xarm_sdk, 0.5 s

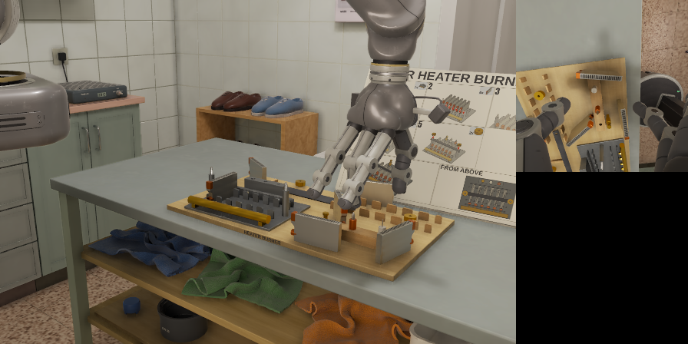R 588 -290 122, -2 0 -100, -99 -11 2, 102, tips 0 -64 176, 30 125 157, 0 62 178, -30 125 157. Base. Camera -45 -833 389, 56 78 -28, 81 -58 1
arm.set_servo_cartesian([587.8, -290.4, 121.7, 178.6, 0.1, -83.4])
arm.set_gripper_position(571)
arm.move_thumb(0.0, -63.9, 176.1)
arm.move_index(30.3, 125.0, 156.6)
arm.move_middle(0.0, 61.7, 178.1)
arm.move_ring(-30.3, 124.7, 156.7)
base.move(0.0, 0.0, 0.0)

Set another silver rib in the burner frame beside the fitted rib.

arm.set_servo_cartesian([597.6, -327.4, 104.3, 179.2, -0.2, -84.4])
arm.set_gripper_position(577)
arm.move_thumb(0.0, -64.8, 176.1)
arm.move_index(30.3, 125.7, 155.8)
arm.move_middle(0.0, 62.1, 178.0)
arm.move_ring(-30.3, 125.5, 156.8)
base.move(-0.1, 0.0, 0.0)
